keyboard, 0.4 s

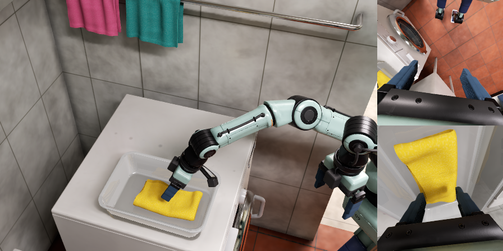R -50 1080 811, -44 90 -1, -28 -15 -95, 66. L 364 880 632, 0 100 0, 46 0 -89, 94. Camera 1159, 0 71 71, 100 -1 0

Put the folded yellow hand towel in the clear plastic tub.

R> d37 r70 w5 e1 l5 z12
